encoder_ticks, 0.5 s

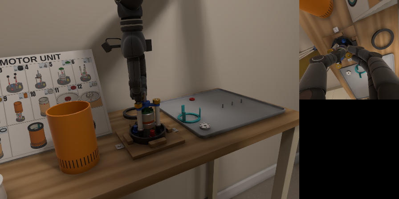R joints 94 25 -118 119 -65 -9 -133, 585 -58 137, 0 0 -100, 70 -71 0, 10, tips 0 -21 175, 15 4 174, -15 19 178. Torso joints 915. Base. Camera 163 308 307, 68 -66 -32, -71 -70 -7
3117,2329,707,3400,1305,1945,533,10,0,-21,175,15,4,174,-15,19,178,915,0,0,2048

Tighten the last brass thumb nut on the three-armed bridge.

3115,2332,710,3400,1303,1945,560,0,0,4,165,15,-8,169,-15,-3,169,915,0,0,2048
